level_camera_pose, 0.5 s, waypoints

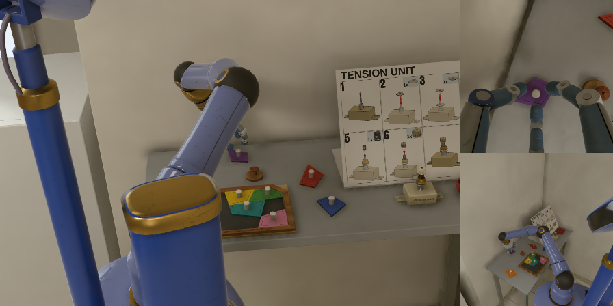R -46 937 1588, 44 88 17, -10 23 -97, 31, tips 0 -23 147, 20 11 147, -20 12 147. Camera 994, -4 52 85, 100 7 0
R489734647544588517490523403031t500500500i500500500m500500500

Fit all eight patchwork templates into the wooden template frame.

R488742647544588517490524403024t500502500i498499500m502499500
